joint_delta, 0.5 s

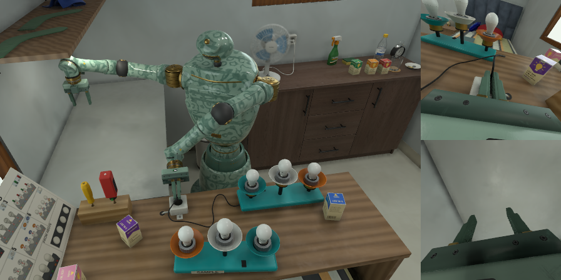R joints 103 91 -67 76 -158 149 -107, 367 -657 221, -1 0 -100, -49 87 0, 66. L joints 110 -20 -142 68 -161 104 103, 661 20 76, 85 47 -25, 48 -88 0, 6. Torso joints 230. Base. Camera 1321 448 949, -73 -30 -61, -36 93 -3

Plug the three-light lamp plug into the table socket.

R500500500500500500501500 L500506507501503492498495 T501 B500500500
